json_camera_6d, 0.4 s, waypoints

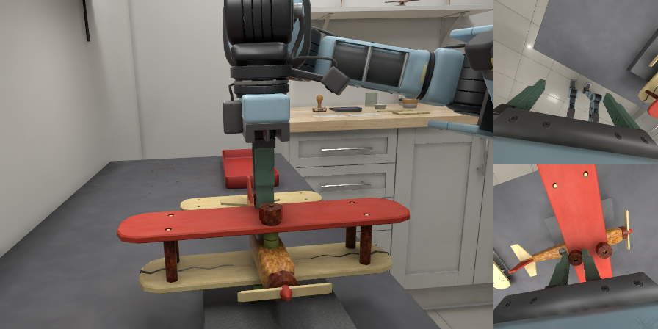R 20 36 477, 3 97 23, 7 22 -97, 24. L 222 37 190, 3 97 23, -36 -20 91, 110. Base. Camera 288, -3 -97 -22
{"right": {"position": [0.020, 0.036, 0.477], "rotation": [0.997, -0.042, 0.060, 0.068, 0.225, -0.972], "gripper": 0.024}, "left": {"position": [0.222, 0.037, 0.190], "rotation": [-0.931, 0.107, -0.350, -0.365, -0.200, 0.909], "gripper": 0.110}, "base": [0.000, 0.000, 0.000]}

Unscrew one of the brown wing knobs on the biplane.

{"right": {"position": [0.020, 0.036, 0.477], "rotation": [0.711, -0.177, 0.681, 0.703, 0.143, -0.697], "gripper": 0.000}, "left": {"position": [0.222, 0.038, 0.190], "rotation": [-0.931, 0.108, -0.350, -0.365, -0.200, 0.909], "gripper": 0.110}, "base": [0.000, 0.000, 0.000]}
